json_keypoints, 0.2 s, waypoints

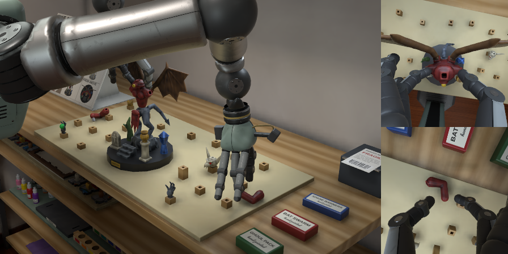R 522 -347 69, 6 -15 -99, -93 -38 0, 34, tips 0 -26 145, 23 103 129, 0 25 147, -23 101 131. L 490 7 230, 36 3 -93, 10 -99 0, 46, tips 0 33 144, 23 -81 143, 0 -31 146, -23 -82 143. Base. Camera -264 -1044 638, 61 69 -39, 75 -66 0
{"right": {"points": [514.7, -329.4, 187.0, 546.9, -337.1, 68.6, 497.1, -357.4, 68.6], "thumb": [0.0, -26.5, 144.8], "index": [23.0, 102.5, 128.9], "middle": [0.0, 25.0, 146.9], "ring": [-23.0, 100.7, 130.9]}, "left": {"points": [446.2, 3.3, 342.3, 493.0, -25.4, 230.6, 486.2, 40.4, 230.4], "thumb": [0.0, 32.8, 144.5], "index": [23.0, -81.3, 143.1], "middle": [0.0, -31.1, 146.4], "ring": [-23.0, -81.6, 143.3]}, "base": [0.0, 0.0, 0.000]}

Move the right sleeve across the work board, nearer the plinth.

{"right": {"points": [514.7, -329.2, 187.1, 547.0, -336.9, 68.6, 497.0, -357.2, 68.6], "thumb": [0.0, -26.4, 144.7], "index": [23.0, 102.3, 129.1], "middle": [0.0, 24.9, 147.0], "ring": [-23.0, 103.4, 128.3]}, "left": {"points": [446.2, 3.5, 342.4, 493.0, -25.6, 230.6, 486.1, 40.8, 230.4], "index": [23.0, -94.3, 135.1], "middle": [0.0, -31.7, 146.5], "ring": [-23.0, -95.6, 135.3]}}
